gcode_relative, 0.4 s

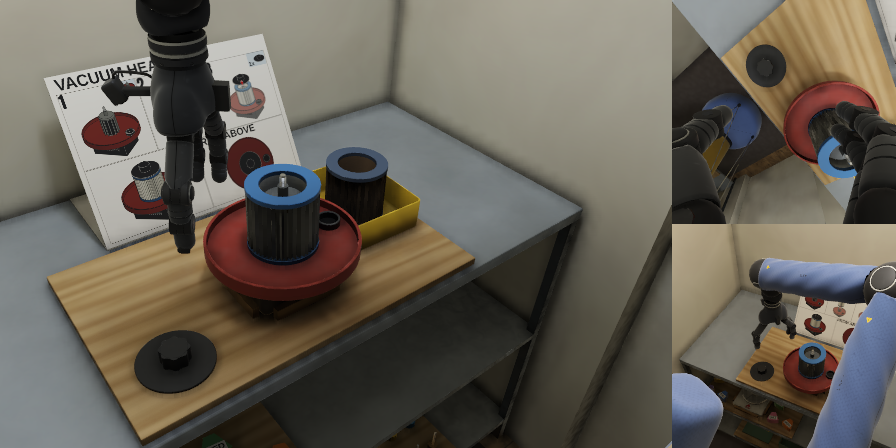R 702 142 256, -1 -1 -100, 80 -60 0, 123, tips 0 -74 177, 15 71 178, -15 72 178. Base. Camera 116 386 679, 63 -50 -59, -59 -80 5

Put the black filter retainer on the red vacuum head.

G91 G1 X-15.4 Y54.0 Z-57.5 A0.0 B0.0 C0.0 S123.4
